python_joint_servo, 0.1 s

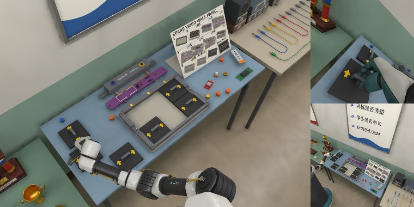R joints 39 3 52 -17 -58 33, 640 -314 40, 0 0 -100, 87 -50 0, 9, tips 15 33 125, 24 58 126, 6 58 126, -10 40 66, -21 40 59. Torso joints 398. Base. Camera 93 145 1367, 19 -53 -82, -95 -33 -1
arm.servo_j([0.675, 0.061, 0.901, -0.293, -1.004, 0.584])
arm.gripper.move(0.009)
arm.move_thumb(0.015, 0.033, 0.125)
arm.move_index(0.024, 0.058, 0.126)
arm.move_middle(0.006, 0.058, 0.126)
arm.move_ring(-0.010, 0.040, 0.066)
arm.move_little(-0.021, 0.040, 0.059)
torso.move(0.398)
base.move(0.000, 0.000, 0.000)

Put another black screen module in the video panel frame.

arm.gripper.move(0.000)
arm.move_thumb(0.016, 0.045, 0.121)
arm.move_index(0.023, 0.050, 0.123)
arm.move_middle(0.006, 0.054, 0.123)
arm.move_ring(-0.010, 0.040, 0.064)
arm.move_little(-0.021, 0.040, 0.057)
